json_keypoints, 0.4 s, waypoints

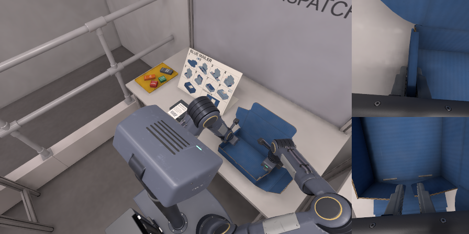R 472 -114 885, 5 0 -100, 100 -2 5, 23. L 506 126 822, 50 -2 -87, -3 -100 0, 12. Base. Camera -48 -148 1831, 33 50 -80, 76 -65 -9
{"right": {"points": [465.8, -114.6, 1004.8, 450.0, -113.7, 883.9, 493.1, -114.7, 886.0]}, "left": {"points": [446.4, 127.4, 925.7, 505.9, 109.4, 821.8, 506.8, 141.7, 821.8]}, "base": [0.0, 0.0, 0.000]}

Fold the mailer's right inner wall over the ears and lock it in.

{"right": {"points": [462.6, -117.9, 1014.7, 450.3, -113.7, 893.7, 490.2, -117.7, 896.2]}, "left": {"points": [445.6, 127.2, 915.6, 508.8, 111.1, 813.8, 509.5, 140.4, 813.8]}, "base": [0.1, -0.4, 0.000]}
